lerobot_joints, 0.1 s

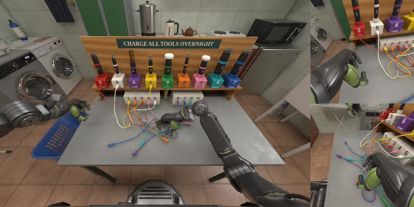R joints 24 21 -23 110 72 -90 -2, 369 -38 64, -41 31 -86, 55 84 4, 17, tips 17 25 107, 17 69 107, 6 44 74, -10 40 66, -21 39 60. L joints 74 94 -82 125 66 -39 67, 432 336 145, 15 -44 -88, -96 -28 -3, 17, tips 17 -24 106, 17 -69 108, 7 -43 74, -10 -40 66, -21 -40 59. Torso joints 387. Base. Head 0 46. Camera 102 5 557, 69 0 -72, 0 -100 0
{"right_j1.pos": 24.2, "right_j2.pos": 21.0, "right_j3.pos": -22.6, "right_j4.pos": 109.9, "right_j5.pos": 71.9, "right_j6.pos": -90.1, "right_j7.pos": -2.4, "right_grip.pos": 17, "right_thumb_x.pos": 17.3, "right_thumb_y.pos": 24.7, "right_thumb_z.pos": 106.7, "right_index_x.pos": 17.0, "right_index_y.pos": 69.3, "right_index_z.pos": 107.4, "right_middle_x.pos": 6.4, "right_middle_y.pos": 43.7, "right_middle_z.pos": 74.5, "right_ring_x.pos": -9.9, "right_ring_y.pos": 39.9, "right_ring_z.pos": 66.0, "right_little_x.pos": -21.1, "right_little_y.pos": 39.5, "right_little_z.pos": 59.8, "left_j1.pos": 73.9, "left_j2.pos": 93.9, "left_j3.pos": -82.2, "left_j4.pos": 125.3, "left_j5.pos": 66.3, "left_j6.pos": -39.2, "left_j7.pos": 67.5, "left_grip.pos": 17, "left_thumb_x.pos": 16.7, "left_thumb_y.pos": -24.5, "left_thumb_z.pos": 106.1, "left_index_x.pos": 17.2, "left_index_y.pos": -68.9, "left_index_z.pos": 107.8, "left_middle_x.pos": 6.5, "left_middle_y.pos": -43.4, "left_middle_z.pos": 73.7, "left_ring_x.pos": -9.8, "left_ring_y.pos": -40.1, "left_ring_z.pos": 65.8, "left_little_x.pos": -21.2, "left_little_y.pos": -39.5, "left_little_z.pos": 59.2, "t1.pos": 386.8, "forward.pos": 0.0, "left.pos": 0.0, "turn_left.pos": 0.0, "pan.pos": 0.0, "tilt.pos": 45.9}

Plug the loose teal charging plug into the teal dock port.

{"right_j1.pos": 24.0, "right_j2.pos": 21.2, "right_j3.pos": -22.5, "right_j4.pos": 110.0, "right_j5.pos": 72.1, "right_j6.pos": -90.1, "right_j7.pos": -2.5, "right_grip.pos": 18, "right_thumb_x.pos": 17.4, "right_thumb_y.pos": 24.8, "right_thumb_z.pos": 106.7, "right_index_x.pos": 16.9, "right_index_y.pos": 69.3, "right_index_z.pos": 107.4, "right_middle_x.pos": 6.4, "right_middle_y.pos": 43.8, "right_middle_z.pos": 73.9, "right_ring_x.pos": -9.9, "right_ring_y.pos": 39.9, "right_ring_z.pos": 65.5, "right_little_x.pos": -21.6, "right_little_y.pos": 39.5, "right_little_z.pos": 59.0, "left_j1.pos": 74.0, "left_j2.pos": 93.9, "left_j3.pos": -82.1, "left_j4.pos": 125.5, "left_j5.pos": 66.0, "left_j6.pos": -39.4, "left_j7.pos": 67.8, "left_grip.pos": 18, "left_thumb_x.pos": 16.3, "left_thumb_y.pos": -23.9, "left_thumb_z.pos": 106.9, "left_index_x.pos": 17.1, "left_index_y.pos": -69.7, "left_index_z.pos": 107.7, "left_middle_x.pos": 6.6, "left_middle_y.pos": -43.8, "left_middle_z.pos": 73.4, "left_ring_x.pos": -9.9, "left_ring_y.pos": -40.1, "left_ring_z.pos": 65.7, "left_little_x.pos": -20.9, "left_little_y.pos": -39.6, "left_little_z.pos": 59.0, "t1.pos": 386.8, "forward.pos": 2.8, "left.pos": 38.8, "turn_left.pos": 0.0, "pan.pos": -0.1, "tilt.pos": 45.8}
